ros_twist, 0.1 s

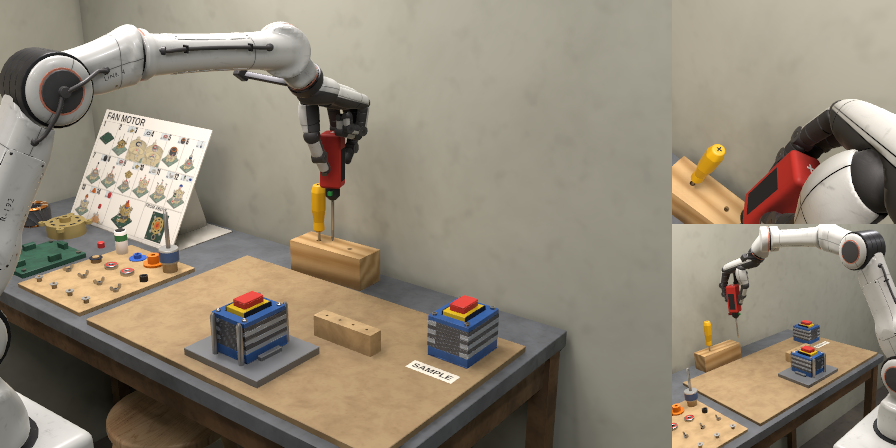R 811 -59 1080, 16 1 -99, 98 9 16, 38, tips 20 36 176, 33 92 178, 9 98 178, -14 61 80, -31 59 72. Base. Camera -407 -1050 1496, 73 59 -33, 62 -78 -2

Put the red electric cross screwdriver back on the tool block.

twist: {linear: {x: 0.172, y: 0.022, z: -0.102}, angular: {x: 0.02, y: -0.03, z: -0.48}}
gripper: {position: 0.023}
thumb: {thumb_x: 0.000, thumb_y: 0.000, thumb_z: 0.000}
index: {index_x: 0.000, index_y: 0.000, index_z: 0.000}
middle: {middle_x: 0.000, middle_y: 0.000, middle_z: 0.000}
ring: {ring_x: 0.000, ring_y: 0.000, ring_z: 0.000}
little: {little_x: 0.000, little_y: 0.000, little_z: 0.000}
cmd_vel: {linear: {x: 0.000, y: 0.000}, angular: {z: 0.00}}
